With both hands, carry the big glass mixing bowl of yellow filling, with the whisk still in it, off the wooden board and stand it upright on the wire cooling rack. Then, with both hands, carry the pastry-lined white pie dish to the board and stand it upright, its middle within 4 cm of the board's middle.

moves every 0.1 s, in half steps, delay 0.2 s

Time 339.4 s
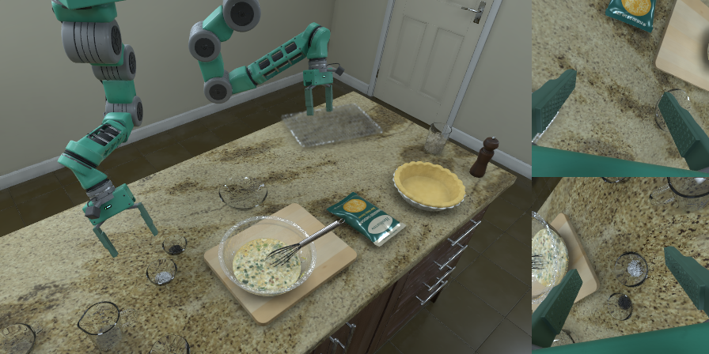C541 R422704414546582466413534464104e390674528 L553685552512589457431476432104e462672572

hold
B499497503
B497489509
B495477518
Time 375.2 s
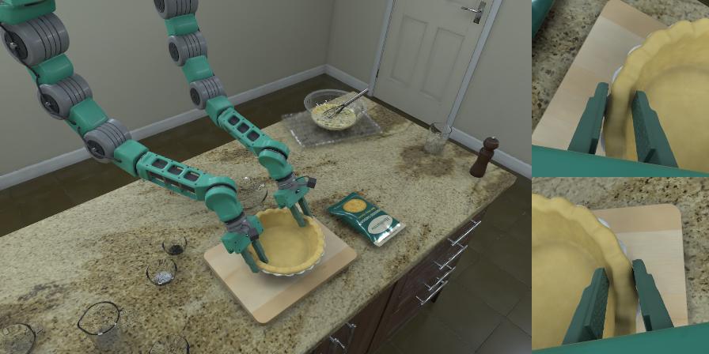C541 R505735418547580463437501422030e391672482 L541735461546580462438499422029e454673559

R507512501 L502512494
R507504501 L502504494
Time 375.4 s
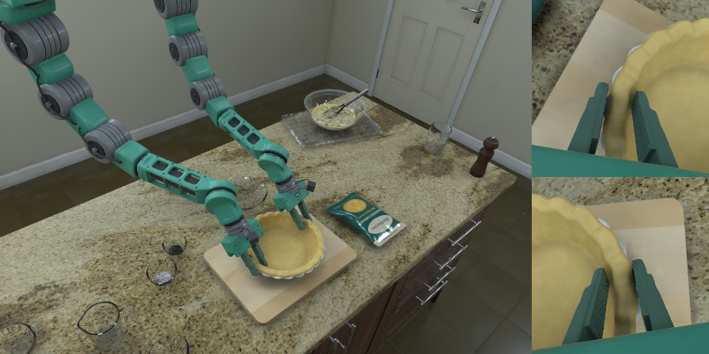C541 R505738418547580463437500422030e392672482 L540738461546580462437499422029e454673559

hold
hold
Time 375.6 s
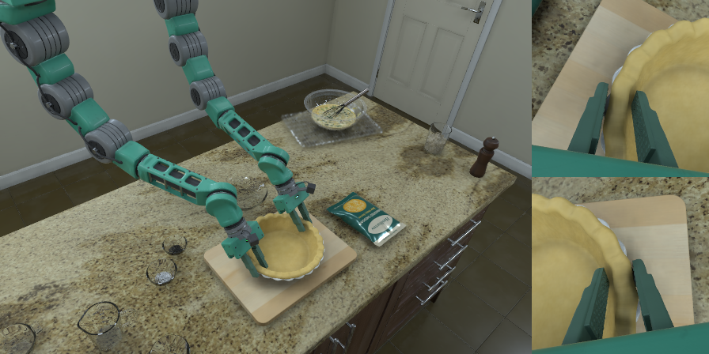C541 R505739418547580463437500422030e392672482 L541739461546580462437499422029e454672559

R506500502500500500530 L498498496501502498531
hold
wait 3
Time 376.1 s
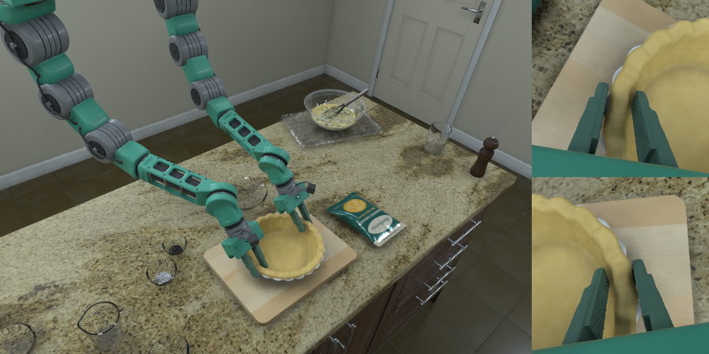C541 R505739418547580463437500422030e392671482 L541739461546580462437499422029e454672559

L501498498501500498500
hold
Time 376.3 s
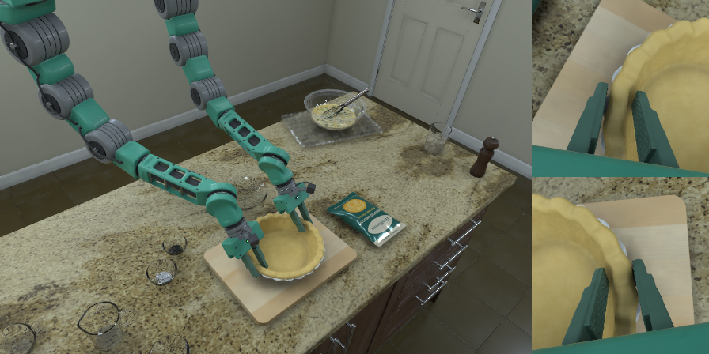C541 R505739418547580463437500422032e392671482 L541739461546580462437499422033e454672559

hold
hold
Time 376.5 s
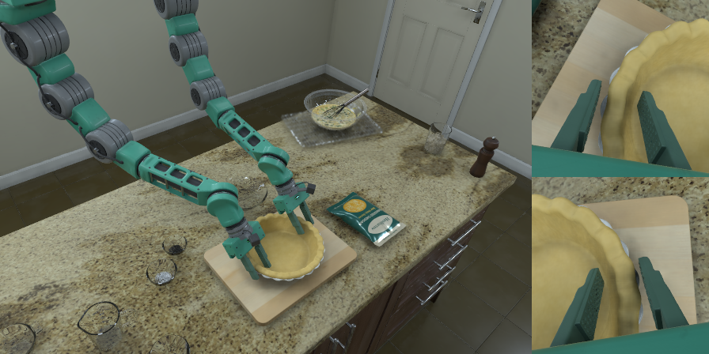C541 R506739418547580463437500422048e393671482 L541739460546580462437499422049e454672558

hold
R497496500 L499498502
